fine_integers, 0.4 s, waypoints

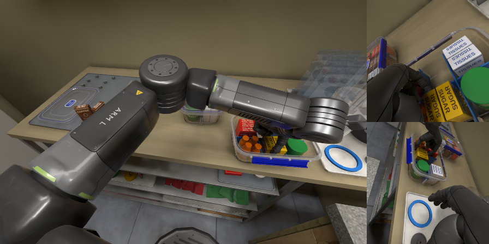R 460 -480 1021, 0 1 -100, 26 97 1, 96, tips 15 -12 123, 21 106 124, 4 106 125, -13 107 122, -28 104 102. L 469 -128 926, -3 -2 -100, -95 -32 3, 40, tips 15 -3 124, 20 -72 126, 6 -43 74, -10 -40 66, -21 -39 60. Base. Head 19 43. Camera 111 24 1335, 63 25 -74, 33 -94 -3
45957,-47989,102090,-4081,-31127,-88,9600,1502,-1206,12306,2110,10568,12423,397,10634,12532,-1253,10669,12162,-2814,10436,10223,46916,-12830,92630,25290,-18061,-171,3993,1488,-290,12400,1968,-7232,12554,629,-4333,7433,-984,-3993,6607,-2150,-3889,5957,0,0,0,3399,7505

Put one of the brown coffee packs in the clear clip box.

45949,-47994,102091,-4079,-31126,-95,9600,1492,-1200,12307,2112,10562,12425,393,10631,12533,-1256,10666,12164,-2816,10434,10224,47082,-12074,96375,25172,-18230,-204,4619,1488,311,12415,1971,-7485,12554,626,-4383,7432,-977,-4010,6558,-2131,-3895,5956,8,22,-1,3409,7505
